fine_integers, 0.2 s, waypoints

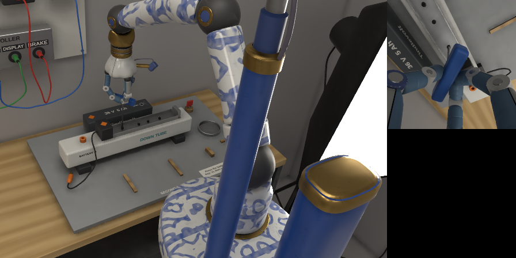R 533 113 1046, -2 0 -100, -55 83 1, 9, tips 0 -18 145, 6 8 142, -3 8 141. Base. Camera -475 548 1797, 65 -46 -61, -50 -86 11
53252,11307,104635,9025,-29869,-30,871,0,-1826,14472,619,765,14242,-290,848,14098,0,0,0

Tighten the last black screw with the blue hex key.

53303,11342,104610,7322,-30331,-48,3539,0,1814,11880,-2563,-1485,10546,2618,-1507,10671,-12,15,-1
